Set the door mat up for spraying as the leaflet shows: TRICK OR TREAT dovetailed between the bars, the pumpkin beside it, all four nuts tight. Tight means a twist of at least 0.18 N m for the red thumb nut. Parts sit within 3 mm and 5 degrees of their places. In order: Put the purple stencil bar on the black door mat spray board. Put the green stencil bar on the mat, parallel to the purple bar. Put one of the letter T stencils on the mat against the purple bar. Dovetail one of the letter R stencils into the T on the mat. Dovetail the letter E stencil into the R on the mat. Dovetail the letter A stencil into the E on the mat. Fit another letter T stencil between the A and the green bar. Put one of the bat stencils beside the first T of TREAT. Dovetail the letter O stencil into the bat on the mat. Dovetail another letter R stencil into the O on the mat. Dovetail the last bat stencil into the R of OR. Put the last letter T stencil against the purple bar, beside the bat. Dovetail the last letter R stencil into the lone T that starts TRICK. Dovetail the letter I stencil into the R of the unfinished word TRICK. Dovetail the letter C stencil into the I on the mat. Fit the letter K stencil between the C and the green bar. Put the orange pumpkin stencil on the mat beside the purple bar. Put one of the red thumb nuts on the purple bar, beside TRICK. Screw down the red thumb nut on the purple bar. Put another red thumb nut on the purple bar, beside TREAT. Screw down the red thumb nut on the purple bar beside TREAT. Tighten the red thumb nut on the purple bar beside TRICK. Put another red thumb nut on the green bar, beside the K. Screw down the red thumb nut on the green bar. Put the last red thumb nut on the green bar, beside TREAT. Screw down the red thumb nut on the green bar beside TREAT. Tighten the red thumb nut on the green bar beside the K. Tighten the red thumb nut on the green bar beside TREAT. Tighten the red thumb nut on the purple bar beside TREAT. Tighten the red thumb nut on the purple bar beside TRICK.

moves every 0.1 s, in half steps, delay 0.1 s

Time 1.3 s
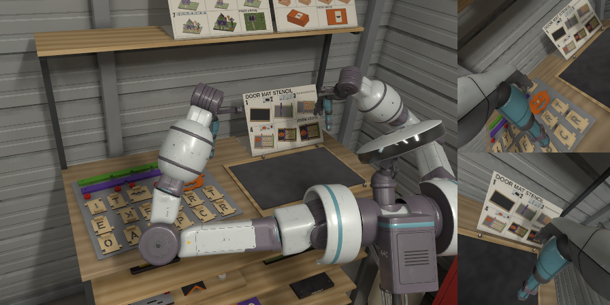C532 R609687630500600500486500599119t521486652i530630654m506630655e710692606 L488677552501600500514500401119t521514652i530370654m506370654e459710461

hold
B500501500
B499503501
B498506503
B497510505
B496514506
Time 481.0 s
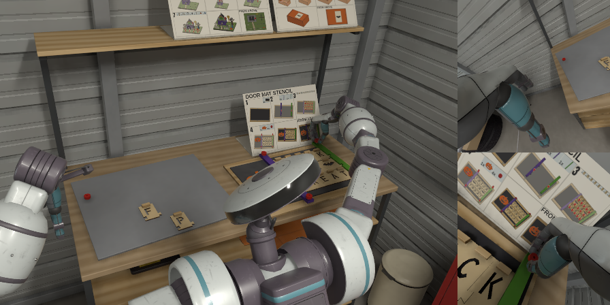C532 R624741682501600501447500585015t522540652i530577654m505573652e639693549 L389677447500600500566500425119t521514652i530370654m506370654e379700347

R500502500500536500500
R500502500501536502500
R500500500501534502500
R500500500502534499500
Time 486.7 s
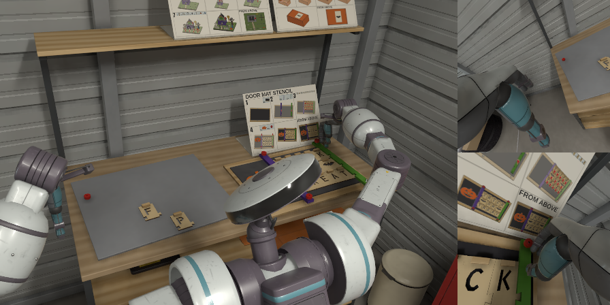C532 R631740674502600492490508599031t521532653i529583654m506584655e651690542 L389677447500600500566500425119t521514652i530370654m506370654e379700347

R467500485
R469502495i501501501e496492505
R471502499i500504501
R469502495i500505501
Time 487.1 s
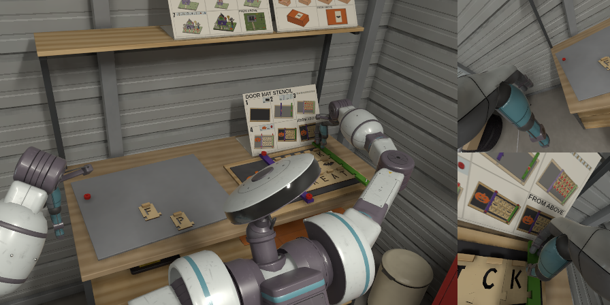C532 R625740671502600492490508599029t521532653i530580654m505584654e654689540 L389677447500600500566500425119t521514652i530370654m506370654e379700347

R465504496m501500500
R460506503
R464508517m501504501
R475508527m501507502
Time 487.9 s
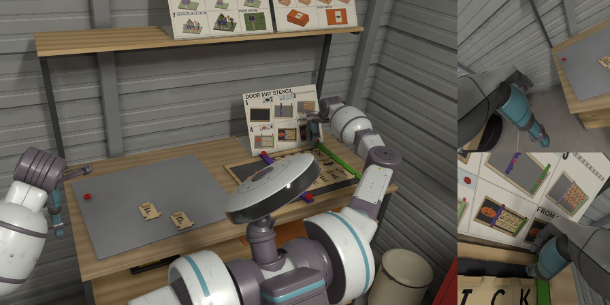C532 R616740678502600491489509599032t521533653i530584654m507586655e645689546 L389677447500600500566500425119t521514652i530370654m506370654e379700347

R526500512
R530500503m499499500
R529500501m500498500
R528498504m500496499
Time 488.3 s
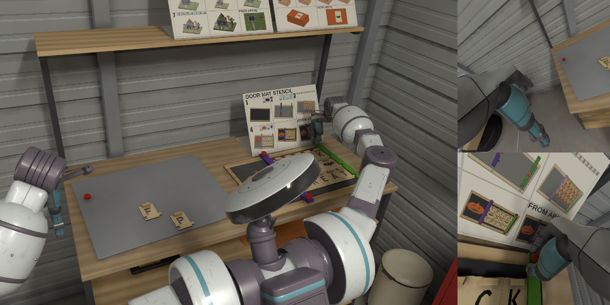C532 R622740680502600491489509599033t521533653i530584654m506589656e642690547 L389677447500600500566500425119t521514652i530370654m506370654e379700347

R528500504m500496499
R531500497e508494498
R532500487i499497499
R526500477i499495499
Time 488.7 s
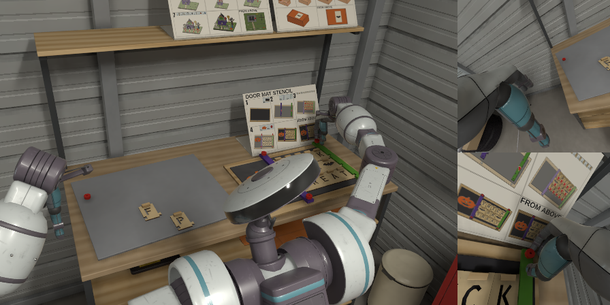C532 R628740680502600491489509599034t521532653i530589655m506584655e644689546 L389677447500600500566500425119t521514652i530370654m506370654e379700347

R516500469i500492499
R500500465i500491499
R485498467i501492499
R474498473i501494499
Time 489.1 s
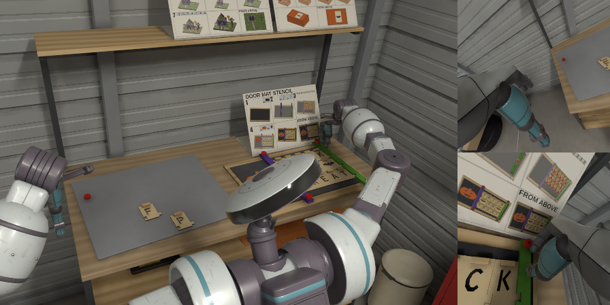C532 R631740674502600492490508599030t521532653i529583654m506584655e651690542 L389677447500600500566500425119t521514652i530370654m506370654e379700347

R467500485i501498500
R467502497i500502500
R468502498i500504501
R471502494
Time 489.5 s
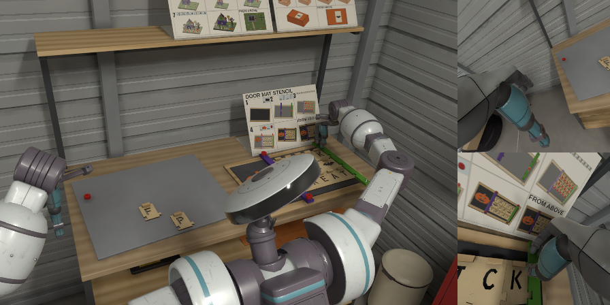C532 R625740671502600492490508599028t521533653i530580654m505583654e654690540 L389677447500600500566500425119t521514652i530370654m506370654e379700347

R465504496
R463506504i500501500m502503500e484490512
R466508516m502505501e474492518
R475508527m501507502
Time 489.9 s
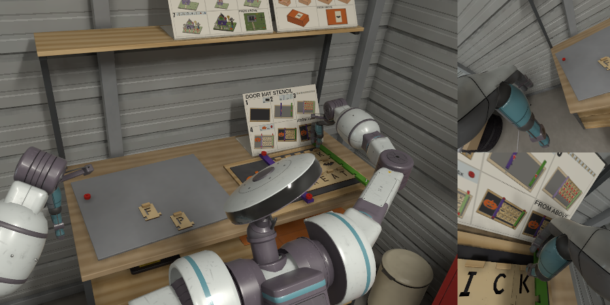C532 R618739671502600492490508599028t521533653i530583655m506579653e653689540 L389677446500600500566500425119t521514652i530370654m506370654e379700347

R487510532m500507502
R502504534m500508503
R515502528
R522500521m499502501
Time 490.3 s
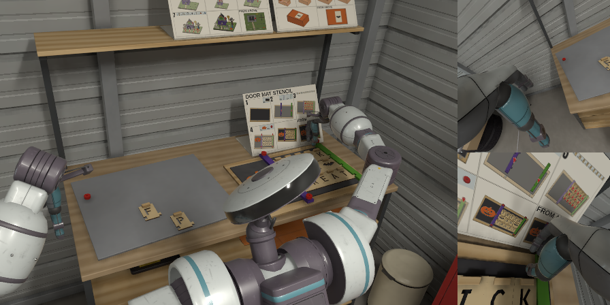C532 R616740678502600491489509599032t521533653i530583655m507587655e645689546 L389677447500600500566500425119t521514652i530370654m506370654e379700347

R525498515m499500500
R527498514m499498499
R520498514m499497499
Rm500497499
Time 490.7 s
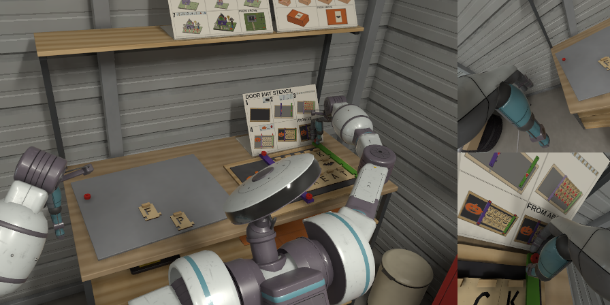C532 R622740681501600491490509599032t521533653i530583655m506587655e641690548 L389677447500600500566500425119t521514652i530370654m506370654e379700347

hold
Rm500498500
hold
R502500499
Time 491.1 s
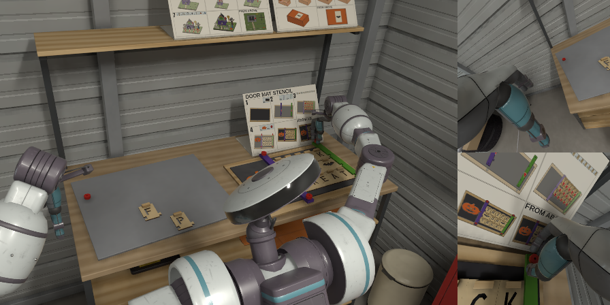C532 R622740682502600491490509599031t521533653i530583655m506584655e640690549 L389677447500600500566500425119t521514652i530370654m506370654e379700347

R503500498
R514500496
R525502492
R531502490
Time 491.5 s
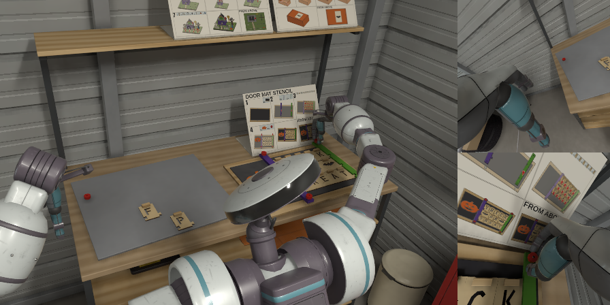C532 R625740681502600492490509599031t521533653i530585655m505584655e642690548 L389677447500600500566500425119t521514652i530370654m506370654e379700347

R532502487
R528502481
R521502473i499493499
R508500467i500492499e542496472
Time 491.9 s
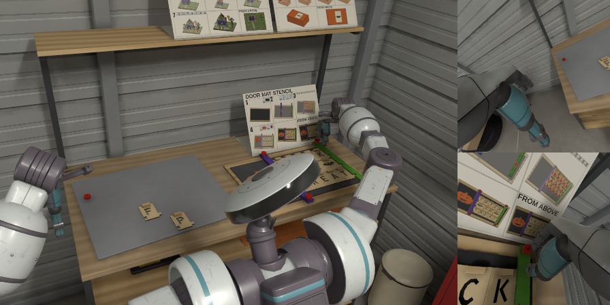C532 R631740678502600492490508599033t521533653i530589655m505584655e648690544 L389677447500600500566500425119t521514652i530370654m506370654e379700347

R494498464i500491499e540494473
R481498469i500493499e530496479
R471498480i500496499
R470502490i500501500
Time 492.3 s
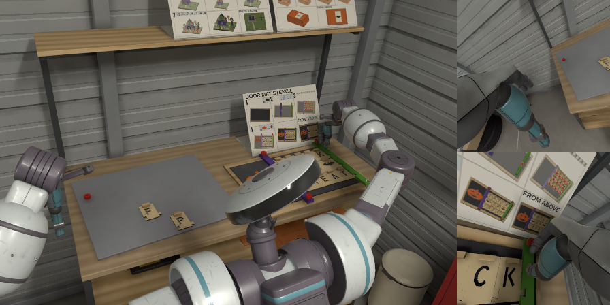C532 R629740672502600492490508599029t521532653i529580654m505584655e654689540 L389677447500600500566500425119t521514652i530370654m506370654e379700347

R471500499i500504500
R473502498
R469502495m501501500
R465504500
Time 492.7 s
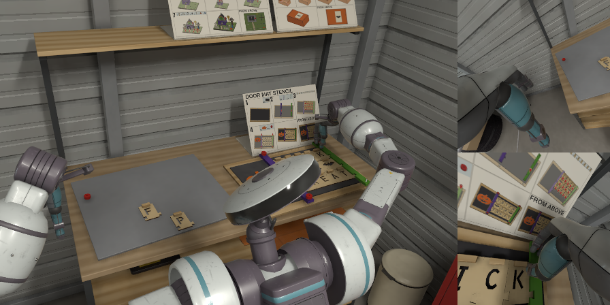C532 R624740670502600492490508599029t521533653i529583654m505582654e654689539 L389677447500600500566500425119t521514652i530370654m506370654e379700347

R464506510
R469506522m501506501
R481508530m501507502
R495508534m500508502
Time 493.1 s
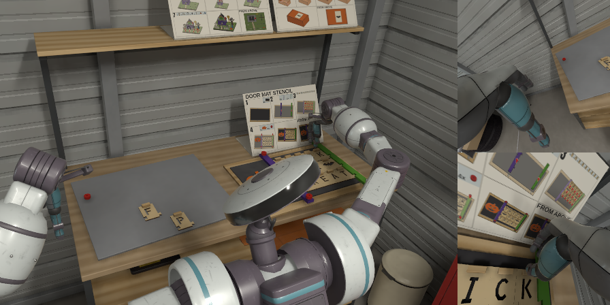C532 R616739673502600492490508599028t521533653i529583654m506580653e651689542 L389677446500600500566500425119t521514652i530370654m506370654e379700347

R508506533m500508503
R521504527m499507503
R530504519500500500500
R533502508
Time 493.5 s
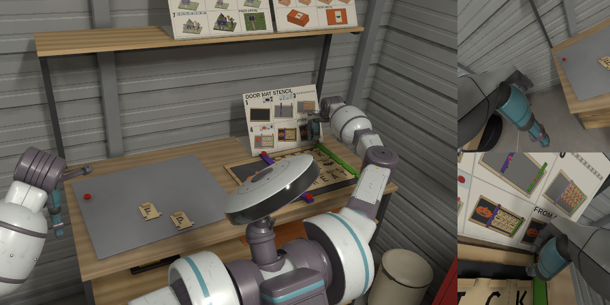C532 R618740679502600491489509599033t521533653i529583654m507588656e643690547 L389677447500600500566500425119t521514652i530370654m506370654e379700347

R534502502m499498499e504494495
R530500503m499497499
R528500504m500496499
R532502499i500498500m500497499
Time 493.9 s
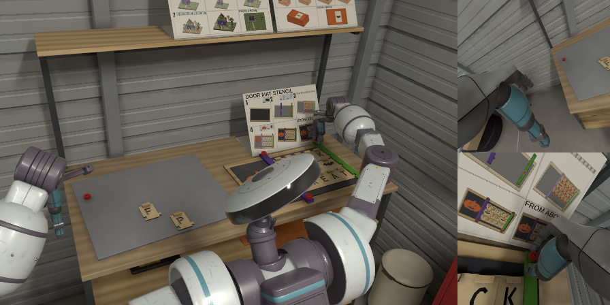C532 R624740680501600491489509599033t521533653i530586655m505587655e643689547 L389677447500600500566500425119t521514652i530370654m506370654e379700347

R535500493i500496500m500497499
R532500483
R524500474i500492499m500499500
R508500467i500491498
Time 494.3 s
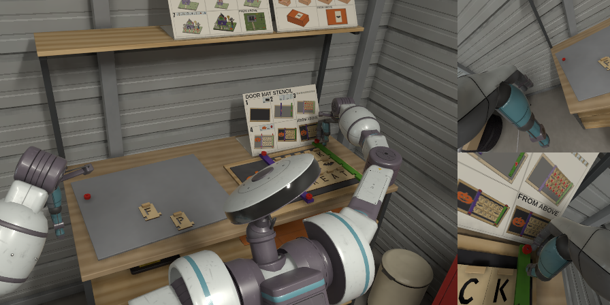C532 R630740678501600492490509599033t521532653i530589656m505584654e645690545 L389677447500600500566500425119t521514652i530370654m506370654e379700347

R494500464i500491498
R479500470
R471500480
R471500492i500502501
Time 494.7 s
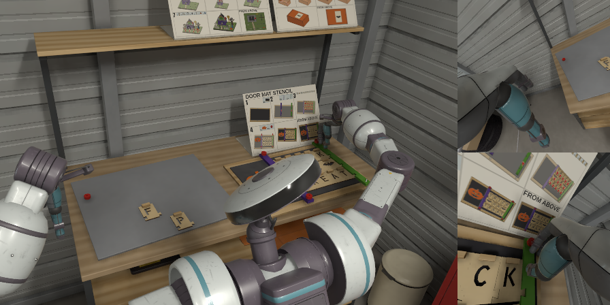C532 R628740672502600492490508599029t521532653i530579654m505584655e654690540 L389677447500600500566500425119t521514652i530370654m506370654e379700347

R473500498i500504501
R473502498i500504501
R471502494
R465502500e489492509
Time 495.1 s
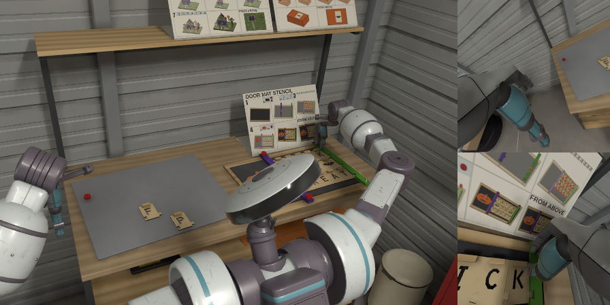C532 R624740671502600492490508599029t521533653i530583655m505582654e654690540 L389677447500600500566500425119t521514652i530370654m506370654e379700347

R463504509m501503501
R469506522m501506502
R481508530m501507502
R495506534m501508502
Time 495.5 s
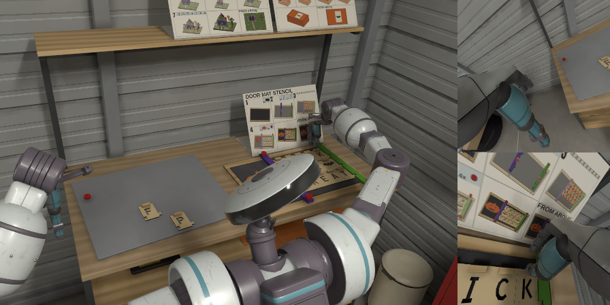C532 R616740673502600492489508599028t521533653i530583655m506579653e651689542 L389677446500600500566500425119t521514652i530370654m506370654e379700347

R508506533m500508502
R521504527m500506502
R530502519
R534500510m499501501
